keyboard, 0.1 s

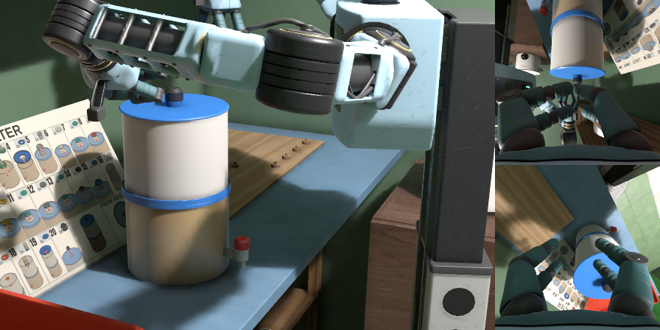R -52 258 1479, 0 100 0, 48 0 -88, 49, tips 19 -33 131, 19 33 131, -19 33 131, -19 -33 131. L -173 268 1171, 21 57 79, -97 0 26, 0, tips 1 -1 133, 19 -13 105, -19 -13 106, -19 13 106. Base. Camera 640, 0 31 95, 100 -1 0

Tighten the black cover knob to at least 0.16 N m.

esc
